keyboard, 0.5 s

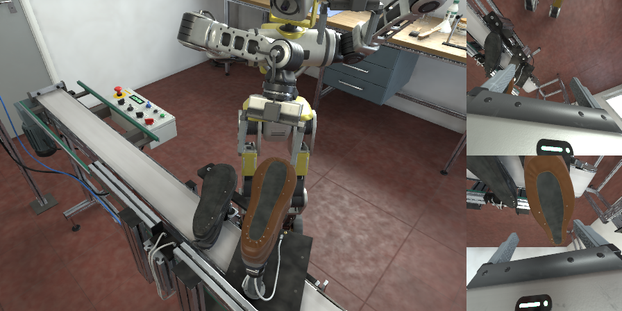R 78 455 540, -14 90 -42, 94 0 -33, 110. L 281 293 796, 0 100 0, 100 0 2, 110. Camera 842, 0 65 76, 100 -1 0

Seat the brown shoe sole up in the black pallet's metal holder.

esc
